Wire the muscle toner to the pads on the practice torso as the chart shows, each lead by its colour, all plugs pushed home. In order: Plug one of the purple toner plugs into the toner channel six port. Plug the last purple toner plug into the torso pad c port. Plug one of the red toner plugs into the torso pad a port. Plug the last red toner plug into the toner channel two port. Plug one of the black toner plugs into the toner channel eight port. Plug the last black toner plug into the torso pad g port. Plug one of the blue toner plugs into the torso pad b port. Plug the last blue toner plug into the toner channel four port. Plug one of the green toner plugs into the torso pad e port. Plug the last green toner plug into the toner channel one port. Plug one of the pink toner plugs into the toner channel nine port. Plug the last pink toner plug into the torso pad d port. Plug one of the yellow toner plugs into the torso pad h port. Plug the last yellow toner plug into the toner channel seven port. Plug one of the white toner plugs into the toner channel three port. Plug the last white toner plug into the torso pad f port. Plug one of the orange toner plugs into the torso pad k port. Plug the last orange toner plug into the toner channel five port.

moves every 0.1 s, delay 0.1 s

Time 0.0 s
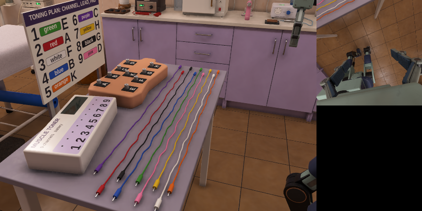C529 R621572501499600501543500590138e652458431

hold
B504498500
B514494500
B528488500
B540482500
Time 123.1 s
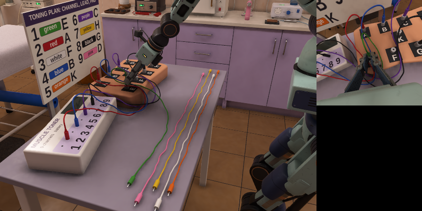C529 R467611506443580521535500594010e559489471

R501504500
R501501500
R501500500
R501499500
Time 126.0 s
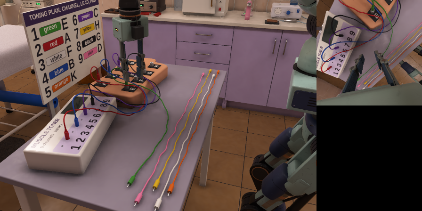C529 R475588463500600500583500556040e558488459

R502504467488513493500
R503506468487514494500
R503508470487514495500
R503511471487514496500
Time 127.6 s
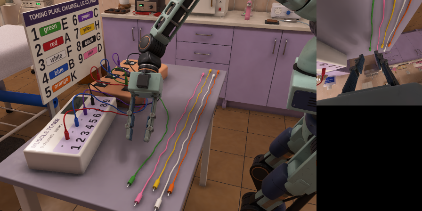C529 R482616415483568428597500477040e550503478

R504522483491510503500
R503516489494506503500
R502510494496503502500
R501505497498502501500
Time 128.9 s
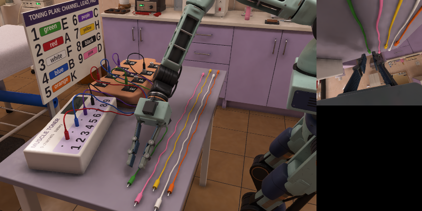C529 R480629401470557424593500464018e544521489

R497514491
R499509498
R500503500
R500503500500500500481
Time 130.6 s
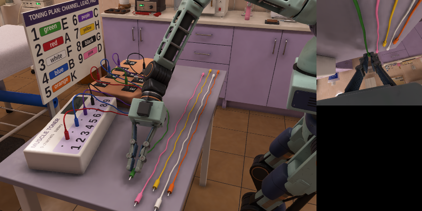C529 R480625396479564426596500474010e544514475

R504473503512485498500
R505473502512485498500
R505473502512485499500
R505473502512485500500
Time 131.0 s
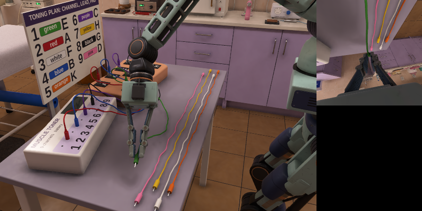C529 R482613397496576435600500495010e548503460

R505474502512485500500
R505474502512485501500
R505475502512485501500
R504474501511485502500
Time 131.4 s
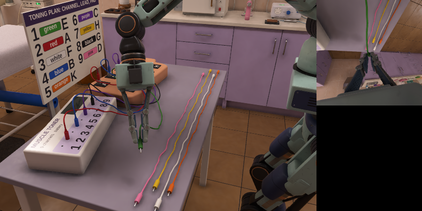C529 R484601397508586450599500517010e552497450

R502475501511485503500
R501478501511485503500
R499480501511485504500
R496482502511485504500
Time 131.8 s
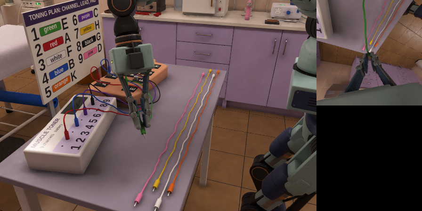C529 R485590398514593467592500538010e555495442

R494484503510485505500
R492487504510485505500
R489489504510485506500
R487492504509486507500
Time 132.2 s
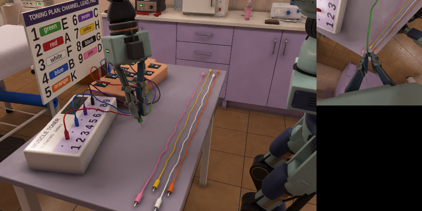C529 R483583399512598485581499558010e556496436

R485495505508486508500
R483496506508485508500
R480498506508485508500
R478500506508485509500
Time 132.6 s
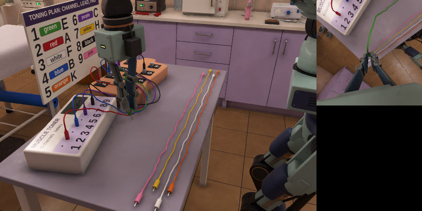C529 R477580401503600500567498574011e556499432

R476501507507485510500
R476501507506485510500
R475501507506485510500
R474502507505485510500
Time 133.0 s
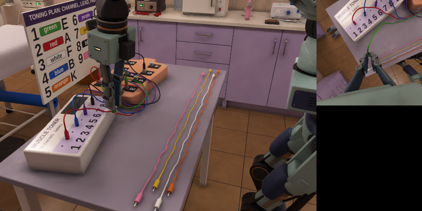C529 R467580404488599510549497587011e556500429

R472502506504485511500
R471502507504485511500
R471503507504485511500
R470504506503485512500
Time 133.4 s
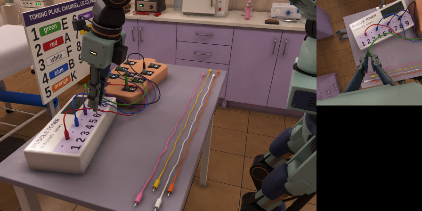C529 R455581407471595512529497596011e556500429

R470506506502485512500
R471508505501485512500
R473516502500486511500
R475523501500488509500
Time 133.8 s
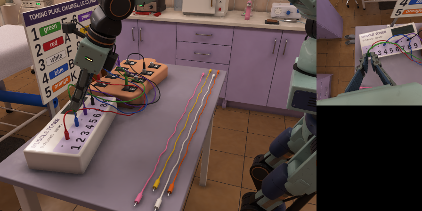C529 R442584410453588507507496600011e555500432

R479530499500492507500
R483534498499495505500
R490533498499497503500
R495530499
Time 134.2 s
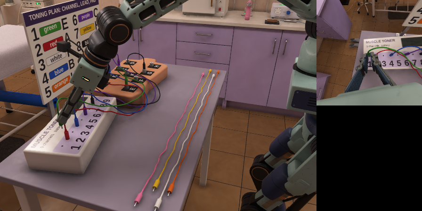C529 R432596409444583501495495600010e550507433

R498522500
R499513499
R500506500
R500503500
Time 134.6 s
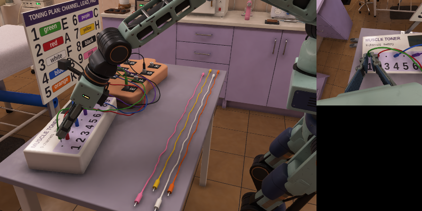C529 R431606409443582500493496600010e547513432

hold
hold
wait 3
R501501500
R501503499500500501500
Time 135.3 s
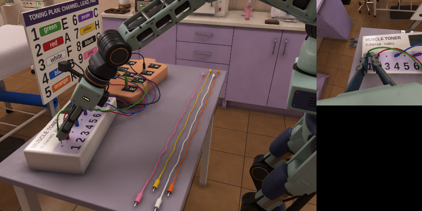C529 R431606409443582500493496600010e547513432

R501505499
R500506500
R500508500
R500510500
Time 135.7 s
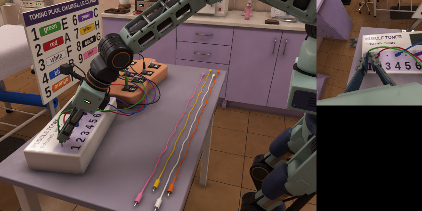C529 R431608409442582500494496600010e547513431

R501512500
R502515500
R502516501
R503517501
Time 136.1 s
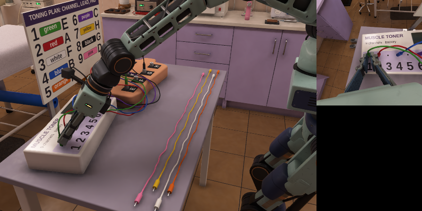C529 R431611409441581499494496600010e547515431

R503517501
R503512501
R502508501
R501503501
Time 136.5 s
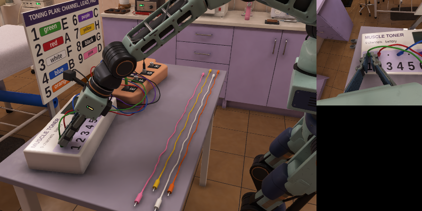C529 R431612409440580499494496600010e547515430

R500501501
R500499501
hold
hold
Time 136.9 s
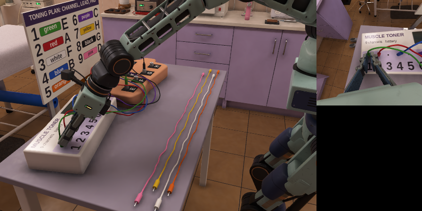C529 R431612409442582499493496600010e547515431

R500499501501500500510
R500499501501500500508
hold
hold
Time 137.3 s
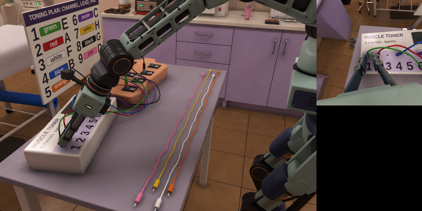C529 R431612409442582500493495600019e547515431

hold
hold
R507494501498500500500
R514486502496500499521
R520478503496503497500
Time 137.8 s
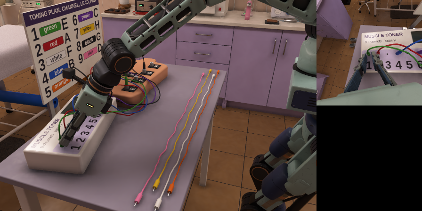C529 R433610409442582498493497600019e547514431

R524476502498506495500
R526476500500509493500
R526477500500511490500
R524481498499513488500
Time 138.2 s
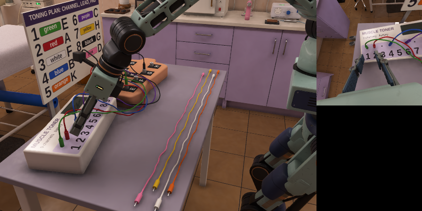C529 R443600410449586501503500600040e553502432

R522484497499515488500
R522487495499516488500
R523488495498516487500
R523492495497515487500
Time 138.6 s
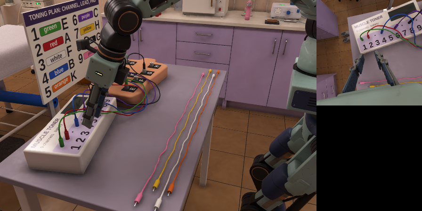C529 R453593408465593509525500597040e556499430

R523494494496515488500
R523496493495516488500
R523497493495516488500
R523498494494515489500
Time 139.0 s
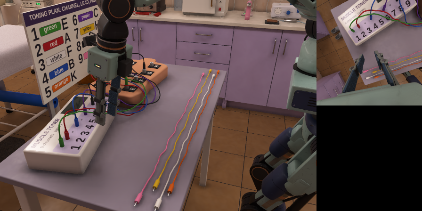C529 R463590406485598508547500588040e555501429

R522498493493515490500
R522498493493515490500
R520499493492515490500
R519500493492515490500
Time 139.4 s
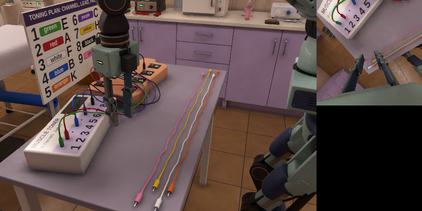C529 R473590403500600499565500576040e554502431

R518500494491515491500
R517502493490515492500
R515504494490515492500
R513506495490515493500
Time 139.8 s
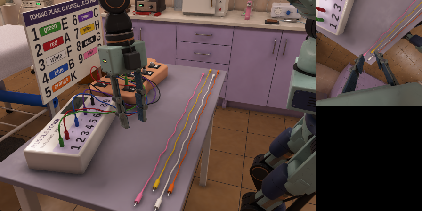C529 R481590400511598484581500559040e554500435

R512508495490515494500
R511510495489515494500
R508513495488515495500
R506515496488515496500
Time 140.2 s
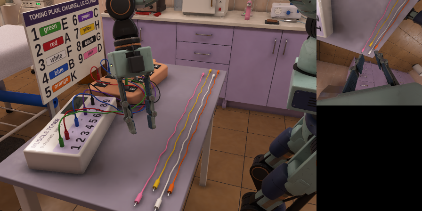C529 R485594398514593466592500539040e554497442

R506517497488516496500
R504519497488515497500
R502521497488515498500
R501521496488515499500
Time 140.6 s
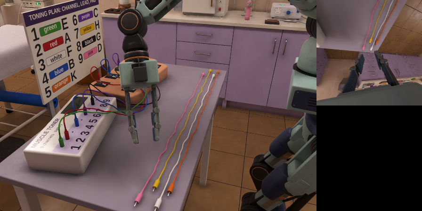C529 R487602396509584447599500517040e553496450

R501521497488515499500
R501522497488515500500
R501523497487515501500
R502523496487515501500
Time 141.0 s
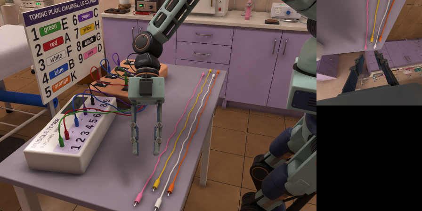C529 R488612395496574432600500494040e550499460

R501523497488515502500
R501522497490513502500
R501520498492511502500
R501515498494507502500
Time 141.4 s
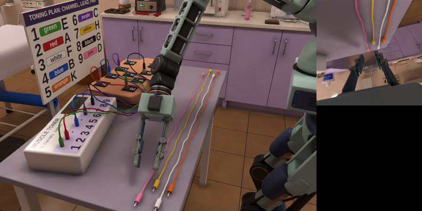C529 R488622394480562424597500474040e546508476

R501509499496504502500
R501504499498502501500
R500502500
hold
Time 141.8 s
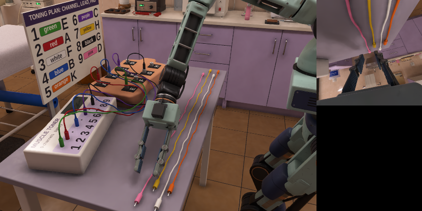C529 R489626393474557422595500469040e545517486

R500501500
hold
hold
hold
R497503491500501500479
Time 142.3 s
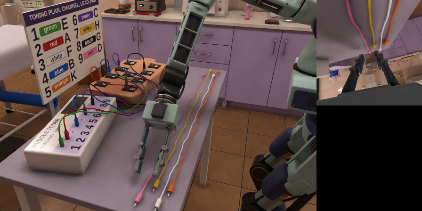C529 R489626393474558422595500469040e545518486

R494505483
R493507478
R493506478
R494508480500501500500
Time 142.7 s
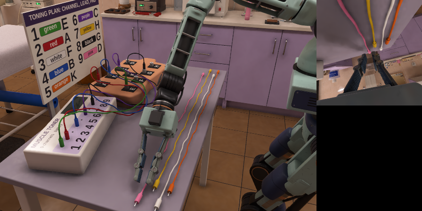C529 R486628386474557422595500468019e543521483

R494509483
R496511489
R498511496
R499507500
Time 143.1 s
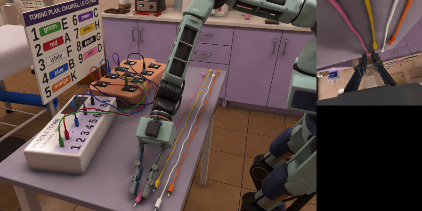C529 R484632380474558423595500468019e540526478

hold
hold
hold
hold
R500503501500500500481
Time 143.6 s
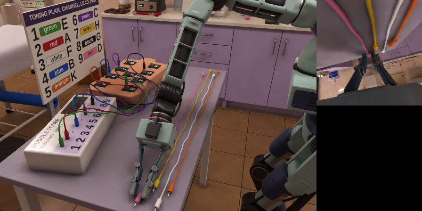C529 R484633380473557422594500467018e540528479

hold
R501503500
hold
hold
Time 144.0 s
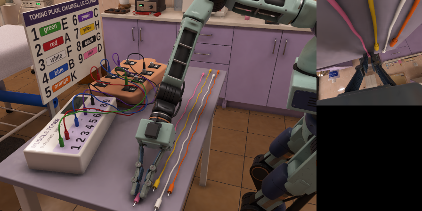C529 R484633380472557422594501467011e540529480

hold
hold
hold
R502493501502498498500
R503482503504495498500
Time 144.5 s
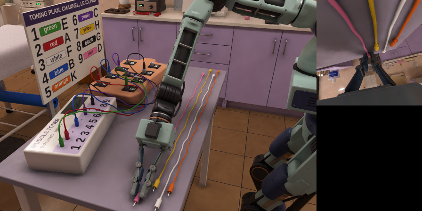C529 R484633380473557422594500467010e540529480

R501469505507492498500
R501464508510489497500
R500460509512487497500
R500459509513486497500
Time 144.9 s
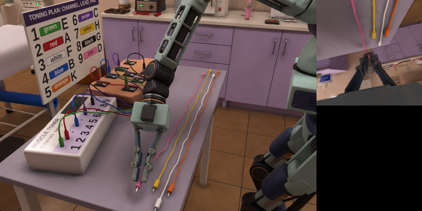C529 R484619383485566426598500480010e544511466

R499459510513486498500
R498460510513486499500
R498462512513485500500
R497464513513485500500
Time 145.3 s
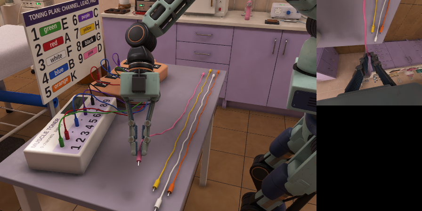C529 R484602387500579438600501500010e552497451

R496467516513485501500
R495471518513485501500
R493475521513485502500
R491479523513485503500
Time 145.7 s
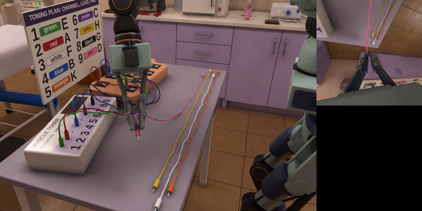C529 R482588394510589456598500522010e555494445

R491484525512485504500
R490487527512486504500
R488491530512486505500
R487495532512485506500
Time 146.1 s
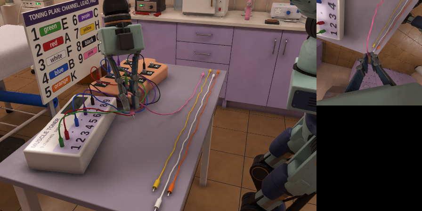C529 R478581405511596475591500542010e554496442

R486498534511485506500
R485499536511486507500
R484500538510486508500
R484500538510485508500
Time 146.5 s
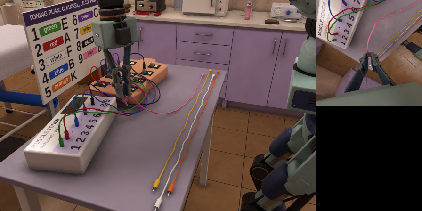C529 R472580420505600493579500561010e553498441

R483501538510485509500
R482502537509486509500
R483502538509486510500
R482501539508486511500
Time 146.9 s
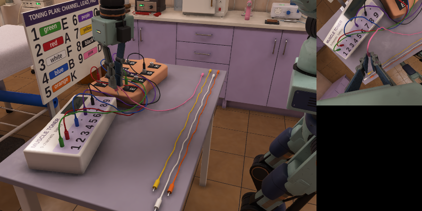C529 R464581436492599507564500577010e554495443

R481501539507486511500
R481502539507485511500
R480503538506485511500
R480503538505486512500
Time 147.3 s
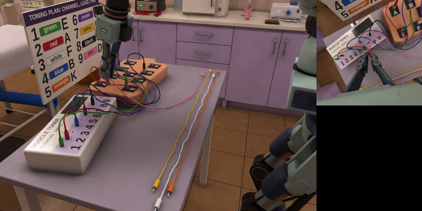C529 R456582453474596513546500589010e557490448

R480505538505486513500
R480508536504486513500
R481515532503487512500
R483524528502488510500
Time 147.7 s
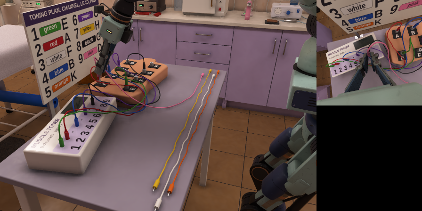C529 R447584469454588513526500597010e559487456

R488531519501491508500
R492534512500494506500
R495534505
R498531502500499501500
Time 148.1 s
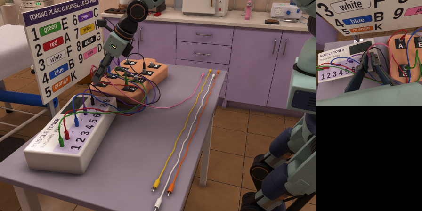C529 R442597477444583508514500599010e555492466

R499523501
R500515500
R500507500
R500503500
